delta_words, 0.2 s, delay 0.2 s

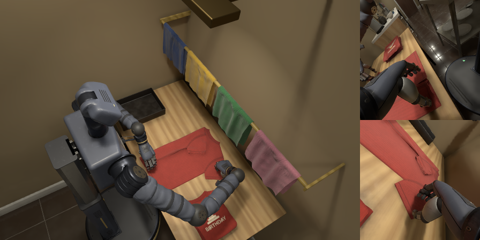R 297 1414 664, 11 99 9, -49 -3 87, 38, tips 15 20 124, 21 74 126, 4 73 125, -13 74 122, -28 76 109. L -140 1405 721, 0 100 0, -48 1 87, 86, tips 15 4 125, 21 -98 126, 4 -97 125, -13 -96 121, -27 -95 107. Base. Camera 2248, 3 81 59, 100 -4 0

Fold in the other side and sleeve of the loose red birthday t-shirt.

R right 0 close 1t500500500i500499500m500499500r500500500l500499500 L right 17 up 14 near 31 close 11t500493500i500505499m500506500r500505500l499502501 B500500500
